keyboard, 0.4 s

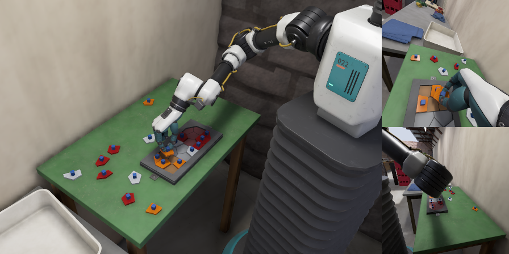R -53 792 839, 8 98 -20, -88 -2 -47, 1, tips 15 36 124, 16 59 125, 7 45 65, -10 41 58, -22 42 52. Base. Camera 1726, 2 64 77, 100 -3 0

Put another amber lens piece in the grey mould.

> d9 f1 s31 q15 x1
